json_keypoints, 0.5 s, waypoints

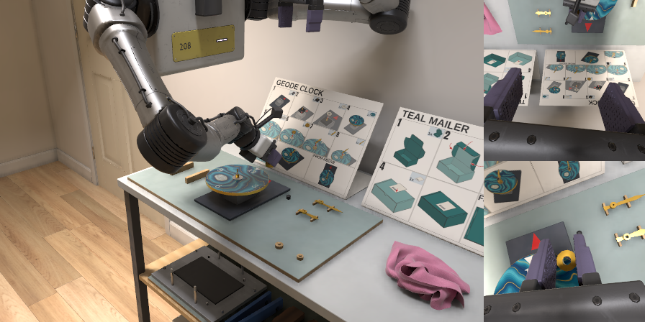R 241 99 149, 13 72 -69, 98 -18 0, 25. L 275 145 503, 1 -5 -100, -98 18 -2, 94. Base. Camera 1006 -779 670, -64 64 -42, 70 71 1
{"right": {"points": [225.2, 13.2, 231.0, 219.2, 103.2, 148.7, 263.1, 94.9, 148.7]}, "left": {"points": [273.3, 150.9, 622.6, 218.9, 155.0, 501.5, 331.0, 134.2, 504.2]}, "base": [0.0, 0.0, 0.000]}

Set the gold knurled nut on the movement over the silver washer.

{"right": {"points": [160.3, -44.6, 228.2, 166.0, 43.1, 145.9, 186.1, 39.3, 145.8]}, "left": {"points": [273.3, 150.8, 622.5, 218.9, 155.0, 501.3, 331.0, 134.2, 504.0]}, "base": [-0.1, 0.0, 0.000]}
